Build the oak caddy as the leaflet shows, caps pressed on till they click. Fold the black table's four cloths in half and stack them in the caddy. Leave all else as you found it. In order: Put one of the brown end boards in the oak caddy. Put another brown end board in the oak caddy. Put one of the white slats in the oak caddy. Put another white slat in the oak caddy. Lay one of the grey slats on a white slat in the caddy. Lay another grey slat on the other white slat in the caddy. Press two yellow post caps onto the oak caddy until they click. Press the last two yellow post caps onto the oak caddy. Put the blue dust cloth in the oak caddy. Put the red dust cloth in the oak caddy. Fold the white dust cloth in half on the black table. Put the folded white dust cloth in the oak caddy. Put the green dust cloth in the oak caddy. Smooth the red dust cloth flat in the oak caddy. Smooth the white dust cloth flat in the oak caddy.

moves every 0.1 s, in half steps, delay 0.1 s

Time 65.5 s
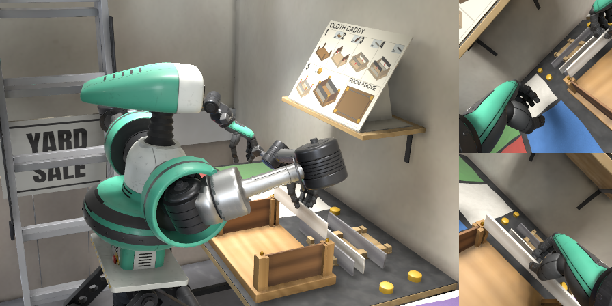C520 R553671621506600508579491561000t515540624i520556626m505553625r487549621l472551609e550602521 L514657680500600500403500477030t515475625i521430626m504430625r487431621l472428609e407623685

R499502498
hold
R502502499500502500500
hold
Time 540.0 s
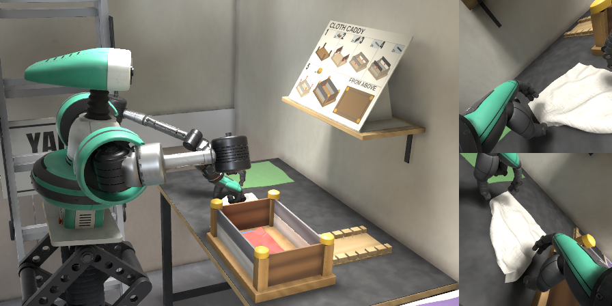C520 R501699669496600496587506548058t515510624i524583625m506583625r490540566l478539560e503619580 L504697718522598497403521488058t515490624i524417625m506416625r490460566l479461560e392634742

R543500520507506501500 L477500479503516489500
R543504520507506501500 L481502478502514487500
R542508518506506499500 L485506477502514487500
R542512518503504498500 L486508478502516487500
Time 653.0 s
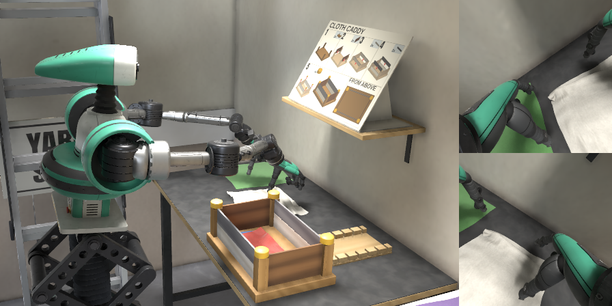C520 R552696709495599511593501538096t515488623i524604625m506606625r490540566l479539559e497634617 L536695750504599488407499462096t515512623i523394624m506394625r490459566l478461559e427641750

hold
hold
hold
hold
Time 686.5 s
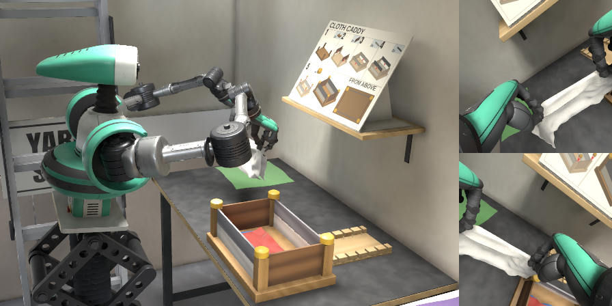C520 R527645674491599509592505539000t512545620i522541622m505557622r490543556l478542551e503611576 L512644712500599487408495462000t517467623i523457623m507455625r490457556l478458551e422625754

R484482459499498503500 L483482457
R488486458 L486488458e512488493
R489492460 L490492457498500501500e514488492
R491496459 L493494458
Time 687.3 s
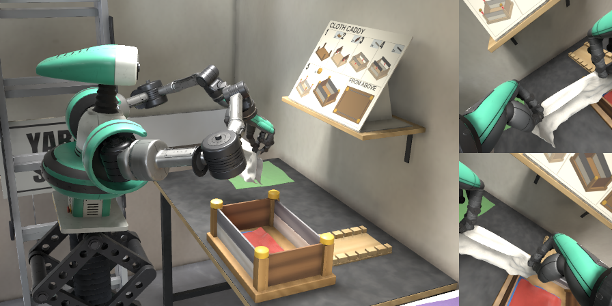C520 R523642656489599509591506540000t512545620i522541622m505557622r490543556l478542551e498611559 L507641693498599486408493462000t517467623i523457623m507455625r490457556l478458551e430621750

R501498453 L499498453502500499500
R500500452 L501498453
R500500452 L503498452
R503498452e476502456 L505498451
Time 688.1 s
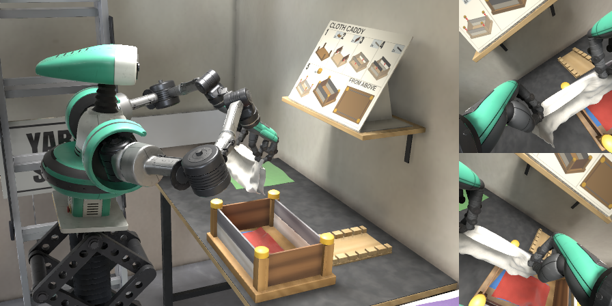C520 R524641636490599509591506540000t512545620i522541622m505557622r490543556l478542551e489615541 L509640673499599486408494462000t517467623i523457623m507455625r490457556l478458551e442619739

R510498456 L510500456
R510500456 L510500456501500497500
R511500455 L511500455
R513500454 L512498456
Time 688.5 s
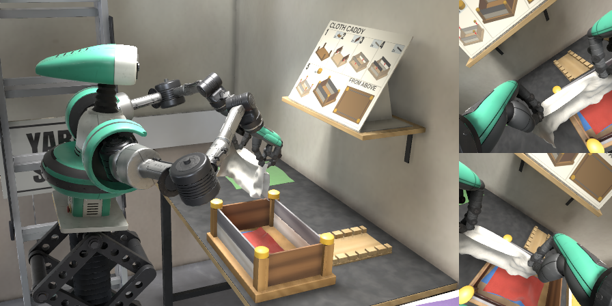C520 R526641625491599509592505540000t512545620i522541622m505557622r490543556l478542551e482617534 L511640662500599487408495462000t517467623i523457623m507455625r490457556l478458551e448616732

R513500454501500497500 L514500455
R513500454 L513500454501500497500
R513500454 L511500455
R512500456 L512500456501498497500
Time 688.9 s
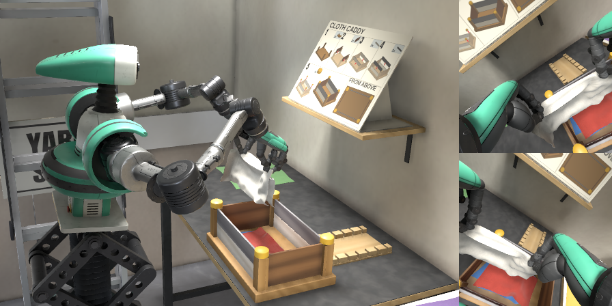C520 R529642616492599510592503540000t512545620i522541622m505557622r490543556l478542551e476620528 L514640653501599487408496462000t517467623i523457623m507455625r490457556l478458551e453615724

R512500456501500497500 L512500456
R512500456 L512500456501500497500
R511500457 L511500457e512486464
R508502457 L509502458e512492464
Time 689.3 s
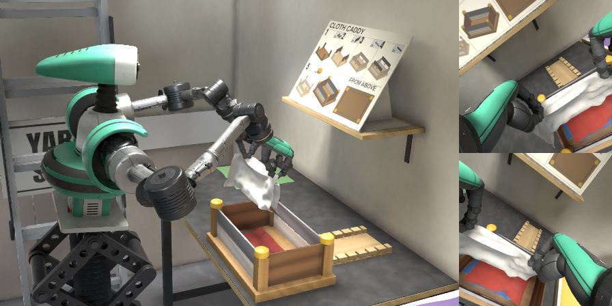C520 R533642605493599510592502540000t512545620i522541622m505557622r490543556l478542551e470621523 L517641643502599488408498461000t517467623i523457623m507455625r490457556l478458551e457614715

R506504458501502497500 L506504458501500497500e510494465
R503512457 L505512456500500496500e508490466
R501520456501500497500 L502518455e502478471
R499528462 L497528463e501478474
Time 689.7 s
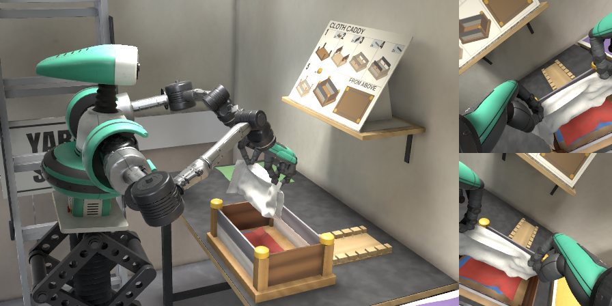C520 R534644596495599511592501539000t512545620i522541622m505557622r490543556l478542551e463623520 L519643633504599488408499461000t517467623i523457623m507455625r490457556l478458551e460612707

R495530471 L496528472t500485495i498505498m498508495e500478479
R495532482 L496530484499500498500t500486496e499482487
R495528491 L495526491t500487496i498504498e498482492
R495520496 L494520497500500500500e497490499
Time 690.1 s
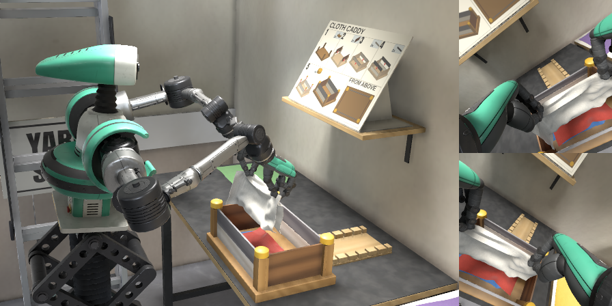C520 R533650590495599511592500539000t512545620i522541622m505557622r490543556l478542551e456625517 L518649627505599489408500461000t516466623i523458623m504456624r490457556l478458551e460607702

R496512497 L496514500m501506496
R498506501 L498506501i498504498
L500502500
R500500500
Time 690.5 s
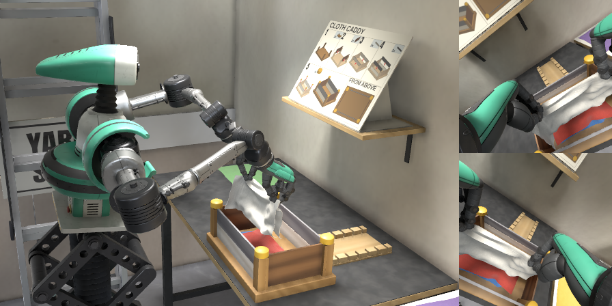C520 R533653590495599511592500539000t512545620i522541622m505557622r490543556l478542551e454625516 L517652627505599489408500461000t516466623i522457623m504456624r490457556l478458551e459606702

hold
hold
Li499505498
hold
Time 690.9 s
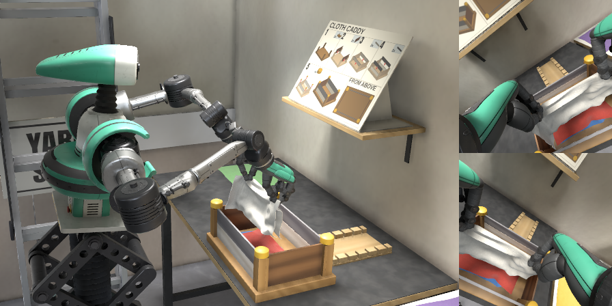C520 R533653590495599511592500539000t512545620i522541622m505557622r490543556l478542551e454625516 L518652627505599489408500461000t516466623i522457623m504456624r490457556l478458551e459607702

hold
Li498504498
hold
hold
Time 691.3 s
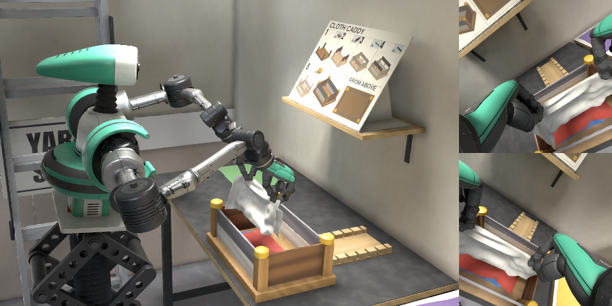C520 R533653590495599511592500539000t512545620i522541622m505557622r490543556l478542551e454625516 L518652627505599489408500461000t516466623i523457623m504456624r490457556l478458551e459607702

hold
hold
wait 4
R501504502 L501504502
R504508503 L501510502
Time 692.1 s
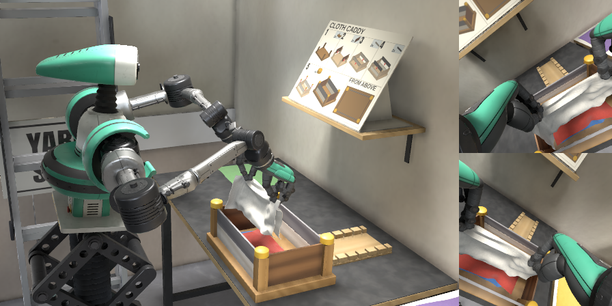C520 R533653590495599511592500539000t512545620i522541622m505557622r490543556l478542551e454625516 L518652627505599489408500461000t516466623i522457623m504456624r490457556l478458551e459607702

R505514504 L501516502
R505518504502500499500 L502520503
R502520503 L500522504
R501520502 L499522503
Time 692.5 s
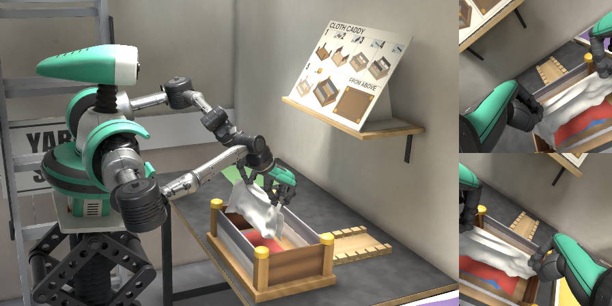C520 R534657591495599511592500539000t512545620i522541622m505557622r490543556l478542551e455625516 L518656628505599488408500461000t516466623i522458623m504456624r490457556l478458551e460608703

R498520501 L498520501
R496518500 L496518500
R489516497 L490516499
R483514494 L484514495
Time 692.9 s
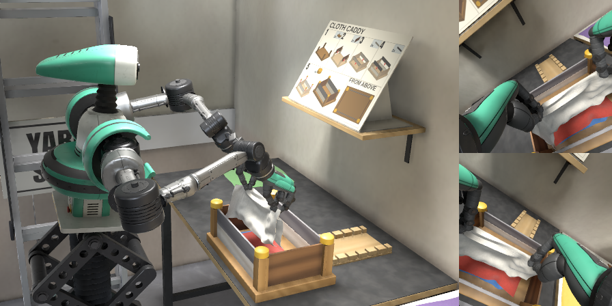C520 R533661591495599512592500539000t512545620i522541622m505557622r490543556l478542551e454625516 L517660628505599489408500461000t516466623i522458623m504456624r490457556l478458551e460610703

R479512491 L479512491
R476510490e476508493 L476510490
R475510491e474510494 L476510490
R475508491 L476508490
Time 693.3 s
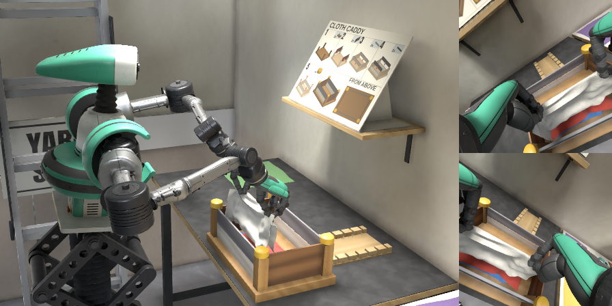C520 R529664589496599512592499539000t512545620i522541622m505557622r490543556l478542551e449626514 L513663626505599489408500461000t516466623i522458623m504456624r490457556l478458551e460611703

R474508490 L474508490e500494496
R473506488 L474506490
R474506490 L474504490
R477504492 L479504491
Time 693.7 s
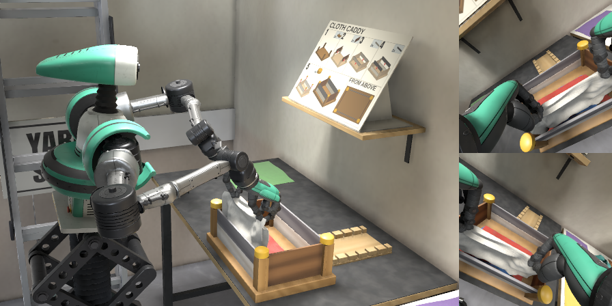C520 R523666586496599511592499539000t512545620i522541622m505557622r490543556l478542551e442628513 L508665624505599489408500461000t516466623i522458623m504456624r490457556l478458551e460611702

R488508495 L487508493
R497512499499500503500 L496514497501502502500
R505518502 L504520503
R509524504499500503500 L510522506499500503500e503524505
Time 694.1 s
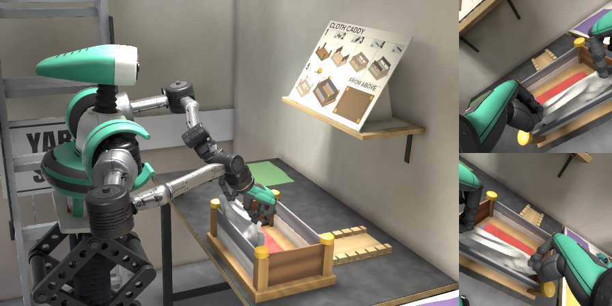C520 R521668586495599511592500539000t512545620i522541622m505557622r490543556l478542551e439628513 L505667623504599489408500461000t516466623i522458623m504456624r490457556l478458551e461612701

R512524505499500503500 L513522507e504532507
R515518506 L515518506498500501500e503530505
R516518507498500501500 L516518507e503530505
R516516507 L516516507e501528506
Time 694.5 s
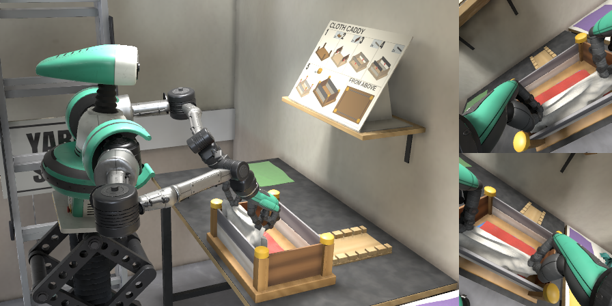C520 R524672587493599511592502539000t512545620i522541622m505557622r490543556l478542551e442627513 L508672624503599488408498461000t516466623i522458623m504456624r490457556l478458551e461617703

R516516507 L516518507499500503500e500526504
R517514506500500500500 L516516507e500522504
R516518507 L516518507e501518502
R516518507499500503500 L516518507e499514503
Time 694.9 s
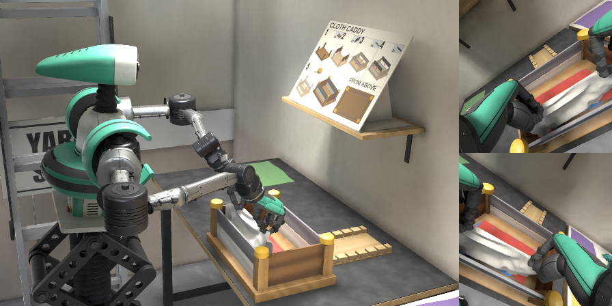C520 R527676588493599510592503539000t512545620i522541622m505557622r490543556l478542551e447626514 L512676626501599488408497461000t516466623i522458623m504456624r490457556l478458551e462623703

R516516507 L516516507e499516503
R515518506 L516516507498500501500e499522503
R515518506 L516518507e499526503
R517516506 L516516507e498522501
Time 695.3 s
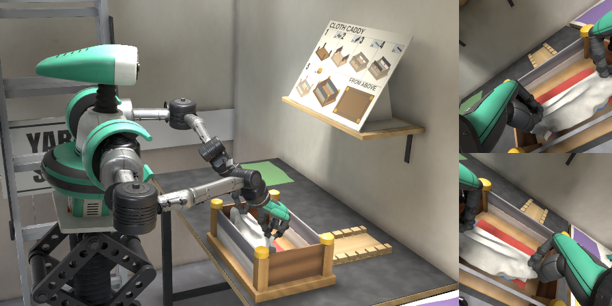C520 R531680590491599510592504539000t512545620i522541622m505557622r490543556l478542551e452626515 L515680627501599487408496461000t516466623i522458623m504456624r490457556l478458551e461627704

R516518507498500501500 L515518506e500518500
R516516507 L515516506500500500500
R515516506 L515518506
R515516506 L516516507
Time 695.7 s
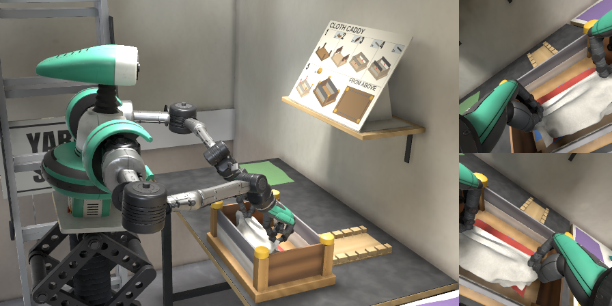C520 R534684591491599509592505540000t512545620i522541622m505557622r490543556l478542551e456627517 L519684629500599487408495461000t516466623i522458623m504456624r490457556l478458551e461631704

R516518507 L516516507
R516516507 L516516507e497520499
R516516507 L516518507e496528497
R516516507 L516518507e496524497
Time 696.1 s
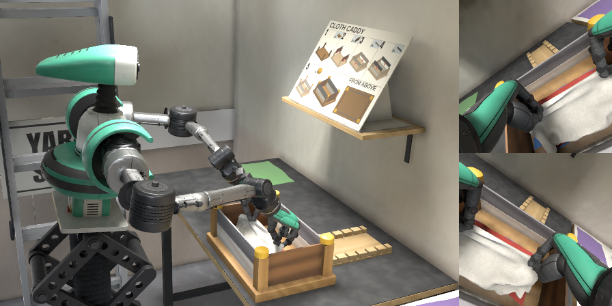C520 R538688593491599509592505539000t512545620i522541622m505557622r490543556l478542551e460627518 L522687630500599487408495461000t516466623i522458623m504456624r490457556l478458551e461634704

R515518506 L516516507e499516498
R516516507 L516516507
R517516506 L515518506
R516516507 L516516507
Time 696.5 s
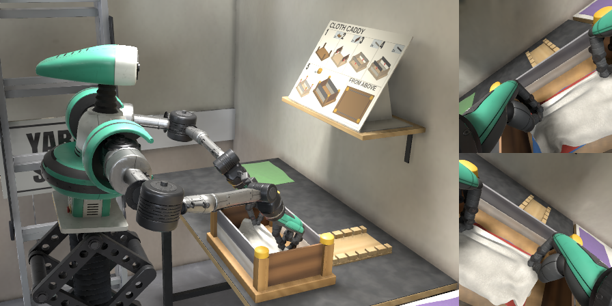C520 R541692595491599509592505540000t512545620i522541622m505557622r490543556l478542551e464627520 L526691632500599487408495461000t516466623i522458623m504456624r490457556l478458551e461638703

R515518506 L514516508
R515516506 L513516507
R512514505 L512516505
R510512506 L512512505
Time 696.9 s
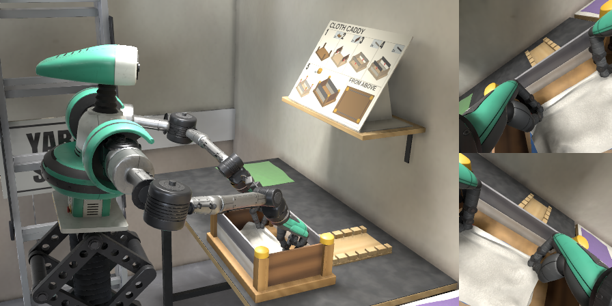C520 R545696596491599509592505539000t512545620i522541622m505557622r490543556l478542551e468628522 L529695633500599487408495461000t516466623i522458623m504456624r490457556l478458551e460639703

R509508504 L507508505
L504504503
R501500502
R500500500 L500500500
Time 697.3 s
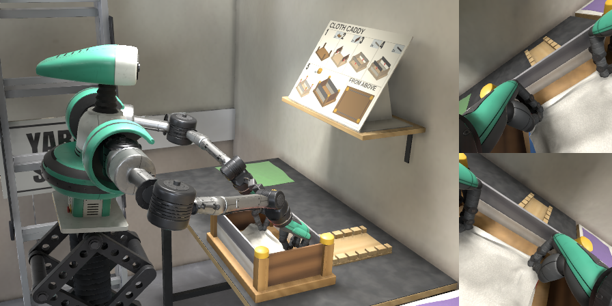C520 R546698597491599510592505539000t512545620i522541622m505557622r490543556l478542551e470628523 L531697634500599487408495461000t516466623i522458623m504456624r490457556l478458551e460640702

hold
hold
Rt507522488 L500498500501502502500t501488496
Rt506514494i499497498m500494497r500499502l500499501 Lt500493498i501495502m501500499r500501502l500501501
Rt504494502i503514503m501504501r500499503l501498505 L500498500500500500500t500502500i502484503m502486501r500501503l501501503
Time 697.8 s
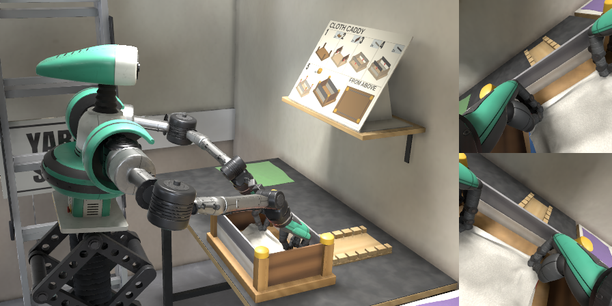C520 R546698597491599509592505539000t512545620i522541622m505557622r490543556l478542551e470628523 L531697634500599487408495462000t516466623i522457623m504455624r490457556l478458551e460640702

Rt503480505i502526503m501511503r500498508l501498505 Lt499509502i502477503m502476502r500502508l501502507
Rt503477505m501512503r500499505 Lt499512502i502478501m501478501r500502507l500501505
Rt501482503i500516501 Lt499509501i500486499m500487500
Rt500494500i500507500m500503500r500500502l500500502 Li499494499r500501503l500500502
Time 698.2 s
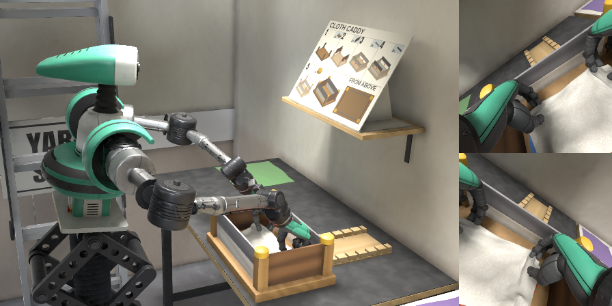C520 R546698597491599509592505539025t515527624i524565625m506568625r490541562l478540556e470628523 L531697634500599487408495462026t515474624i525434626m506432626r490459564l478460557e460640702

Rt500499500 Lt500501500i499498500
Rr500500502
Rr500500502l500500502 Ll500500501
hold
Rr500499501
Rr500499501l501499501
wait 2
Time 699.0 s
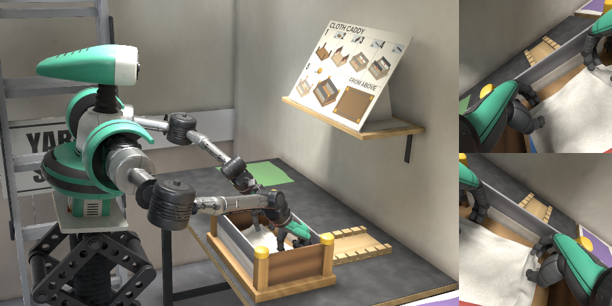C520 R546698597491599509592505539030t515524624i524569625m506570625r490540566l479539560e470628523 L531697634500599487408495462031t515476624i524431625m506430625r490460566l478461559e460640702

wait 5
R499492498 L499494498
R499484498 L496486497
R497474499 L496474497
R496468500 L496468497
R495462498 L495462498
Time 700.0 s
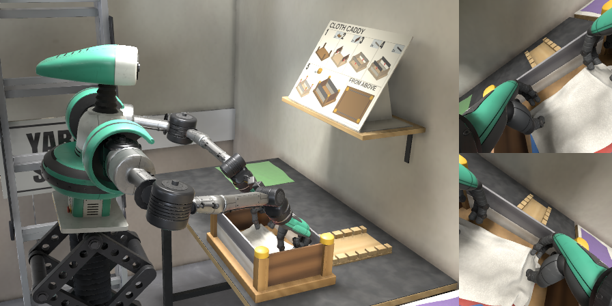C520 R546695596491599509592505539030t515524624i524569625m506570625r490540566l479539560e469628523 L530694633500599487408495462031t515476624i524431625m506430625r490460566l478461559e461639702

R496458497 L495458498e501476506
R496456497 L495456498
R495458498 L495456498
R496458500 L495458498
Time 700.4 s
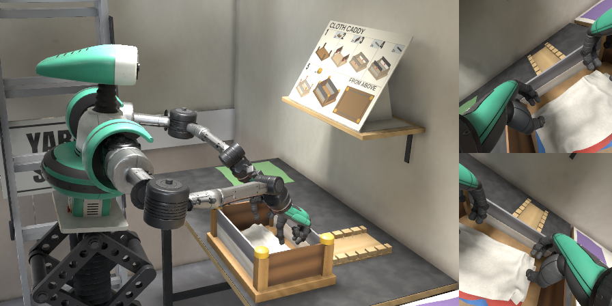C520 R545686596491599509592505539030t515524624i524569625m506570625r490540566l479539560e467626522 L529685633500599487408495462031t515476624i524431625m506430625r490460566l478461559e461635703

R497456499 L495458498
R496456497 L495458498499498498500
R495458498 L495456498e501476502
R494458501502500499500 L495456498501500497500e501462502
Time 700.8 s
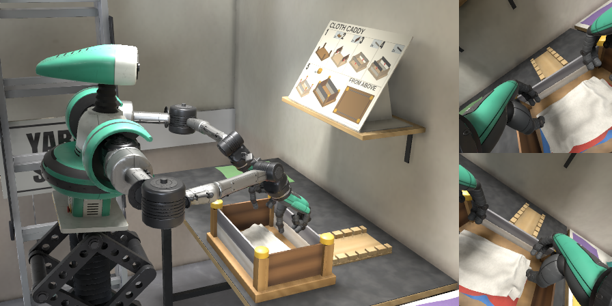C520 R544677595491599509592505539030t515524624i524569625m506570625r490540566l479539560e466626521 L528676633501599487408496461031t515476624i524431625m506430625r490460566l478461559e461631704

R494458501503500496500 L495458498e501454502
R495462498 L495464498502500499500e500466500
R496468497501500497500 L495470498e500480500
R497478499 L496478497501500497500
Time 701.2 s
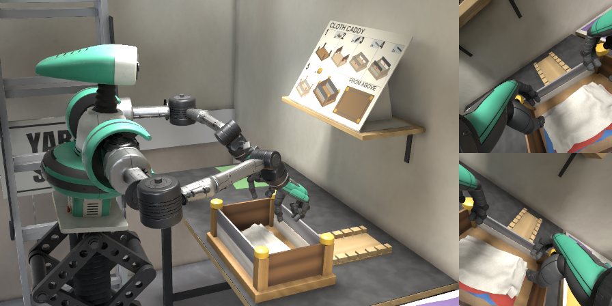C520 R543668595493599510592503539030t515524624i524569625m506570625r490540566l479539560e464625520 L527667632502599488408497461031t515476624i524431625m506430625r490460566l478461559e461623704

R498488501 L497486499
hold
hold
hold
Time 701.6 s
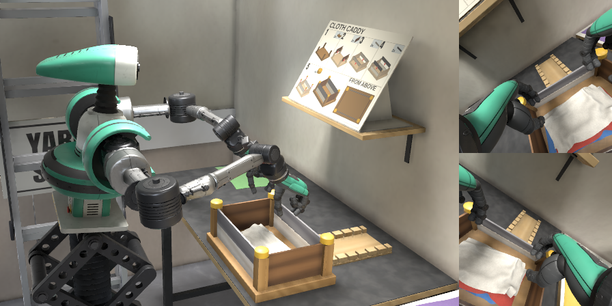C520 R543665595494599511592502539030t515524624i524569625m506570625r490540566l479539560e464625520 L526664632503599488408498461031t515476624i524431625m506430625r490460566l478461559e461622704

hold
R496498509t500497500i500503500m500503500 L496498509t500503500i500497500m500497500
R491496521t500492500i500509500m500509500 L491498521t500509500i500491500m500492500
R488496536501500497500t500487500i500513500m500513500 L488498536t500513500i500487500m500487500
R485496547 L484496550501500497500t500511500
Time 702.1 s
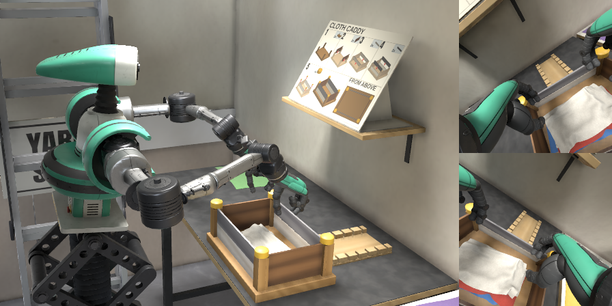C520 R542664597493599511592502539037t515521624i524573625m506573625r490540566l479539560e465625520 L526664634503599488408499461037t515479624i524427626m506427625r490460566l478461559e461622706

R484496557501502497500 L485496559
R485496563 L489498563500502500500i500498500
R489498566500504500500e542490527 L493500566501504502500e473498559
R493500566500504500500e544486530 L497500568500504500500e471496555
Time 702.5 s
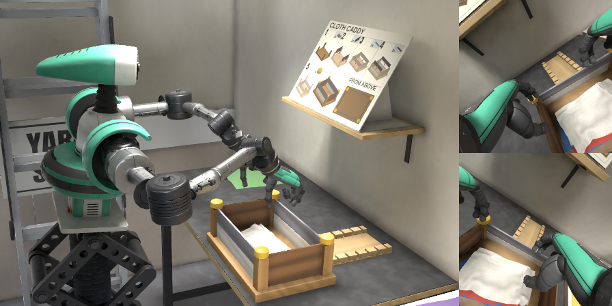C520 R539664609496599511592500539057t515511624i524583625m506583625r490540566l479539560e470624524 L523663646505599488408500462057t515490624i524417625m506417625r490460566l478461559e457623718

R493498566502504499500 L499498567500504500500
R492500564500504500500 L499500567501504502500
R493498566500504500500 L499500567501504502500
R493498566500504500500 L500500569500504500500
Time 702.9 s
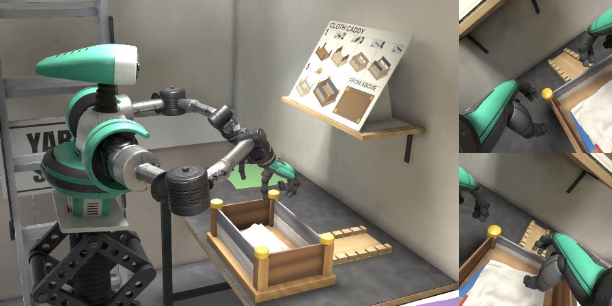C520 R537664623496599511593500535057t515511624i524583625m506583625r490540566l479539560e480622531 L522663661504599489406500465058t515490624i524417626m506417625r490460566l478461559e450623730

R495500565500506500500 L500500569500506500500
R495500565500506500500 L501500568
R498500565500504500500 L505502566500504500500e462500539
R501502564501506497500e536488556 L508504567500506500500e466500533
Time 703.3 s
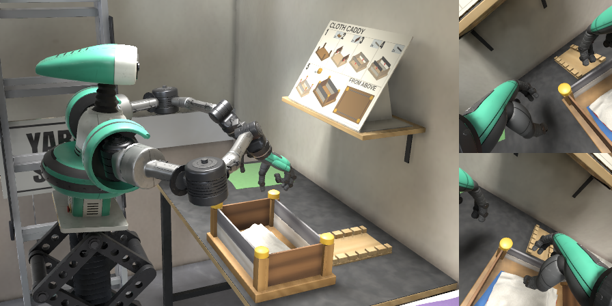C520 R536664638496599512595501532057t515511624i524583625m506583625r490540566l479539560e490621542 L522663676504599489405500468058t515490624i524417626m506417625r490460566l478461559e442624740

R504506564502506499500 L510506568500506500500e466504530
R506506563500506500500 L513508568500506500500
R506508563500506500500 L515510567500506500500
R507506562499506498500 L515508567500506500500
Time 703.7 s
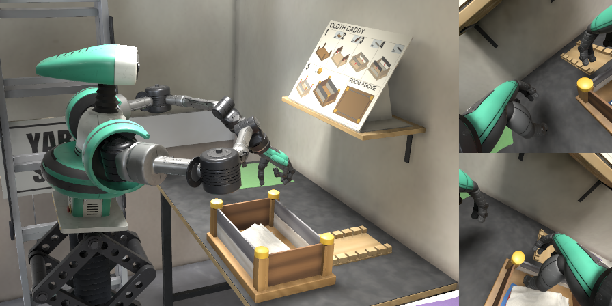C520 R536665652496599512596501528057t515511624i524583625m506583625r490540566l479539560e498619555 L524665691503599488404500473058t515490624i524417626m506417625r490460566l478461559e435625746

R507508562499506498500 L514508566500506500500
R507508562502506499500 L516508565500504500500
R506508563502506499500 L516508566500504500500
R507508562500506500500 L516508566500506500500
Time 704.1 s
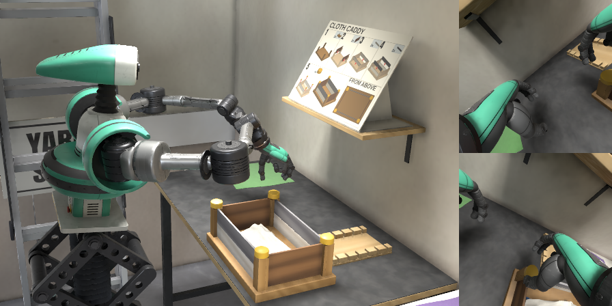C520 R538667666497599512597500523057t515511624i524583625m506583625r490540566l479539560e503619569 L528667705503599488403500477058t515490624i524417626m506417625r490460566l478461559e430627750

R507508562500506500500 L516510565500506500500e486500508
R507508562502506499500 L514512566500506500500
R506510563501506497500 L514510566502506499500
R506512563499506498500 L514512566502506499500
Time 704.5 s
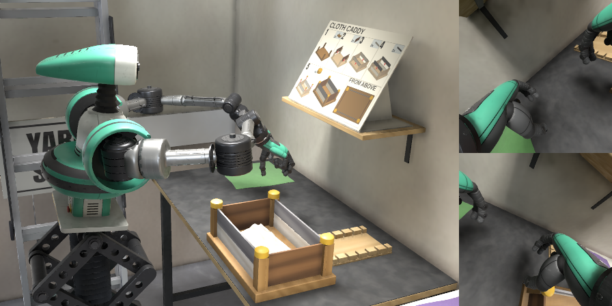C520 R540669680497599512598501519057t515511624i524583625m506583625r490540566l479539560e504620584 L531669720502599488402500481058t515490624i524417626m506417625r490460566l478461559e427628752

R506512563500506500500 L514514566500506500500
R505514562502506499500 L513514564500504500500
R505514562502506499500 L513514564500504500500
R505514562501506497500 L511516565500506500500
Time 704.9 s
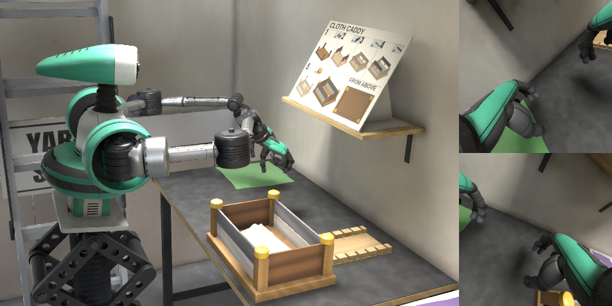C520 R541672694498599512599501514057t515511624i524583625m506583625r490540566l479539560e503621599 L534672734501599488401500485058t515490624i524417626m506417625r490460566l478461559e426630752

R503514563501506497500 L510516563500506500500
R503514563 L512516562502504499500
R502512554500504500500 L511512556502504499500
R503510542500504500500 L508510543500504500500
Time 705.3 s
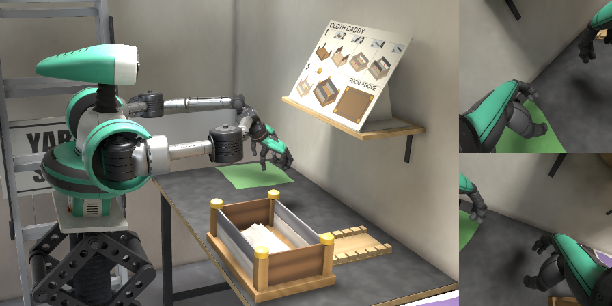C520 R541675706499599512599500511057t515511624i524583625m506583625r490540566l479539560e499623615 L537675747501599488401499489058t515490624i524417626m506417625r490460566l478461559e428632750

R502506529502504499500 L505506529
R501502518 L504504519
R500500509 L502500508
hold
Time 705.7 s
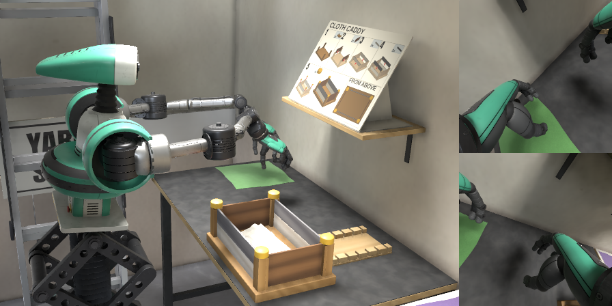C520 R542677715499599512600500508057t515511624i524583625m506583625r490540566l479539560e494625624 L538677756501599488400499492058t515490624i524417626m506417625r490460566l478461559e431633748

hold
B501500501
B504501507
B511502517
